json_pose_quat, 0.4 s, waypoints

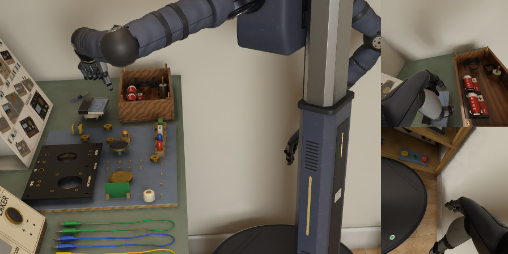R 70 -264 533, -33 -3 -94, 94 7 -33, 96, tips 15 -12 123, 21 106 124, 4 106 125, -13 107 122, -28 104 102. L 493 268 931, -18 -27 -94, -85 52 1, 25, tips 15 -19 125, 15 -74 126, 6 -44 74, -10 -40 66, -21 -39 60. Base. Camera -801 1582 1658, 54 -72 -44, -81 -58 -4
{"right": {"position": [0.070, -0.264, 0.533], "rotation": [0.115, -0.669, -0.724, 0.125], "gripper": 0.096, "thumb": [0.015, -0.012, 0.123], "index": [0.021, 0.106, 0.124], "middle": [0.004, 0.106, 0.125], "ring": [-0.013, 0.107, 0.122], "little": [-0.028, 0.104, 0.102]}, "left": {"position": [0.493, 0.268, 0.931], "rotation": [0.149, 0.483, -0.860, 0.076], "gripper": 0.025, "thumb": [0.015, -0.019, 0.125], "index": [0.015, -0.074, 0.126], "middle": [0.006, -0.044, 0.074], "ring": [-0.010, -0.040, 0.066], "little": [-0.021, -0.039, 0.060]}, "base": [0.000, 0.000, 0.000]}

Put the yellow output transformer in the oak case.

{"right": {"position": [0.070, -0.265, 0.533]}, "left": {"position": [0.486, 0.426, 0.909], "rotation": [0.261, 0.289, -0.917, 0.083], "index": [0.015, -0.074, 0.125], "ring": [-0.010, -0.041, 0.065]}}
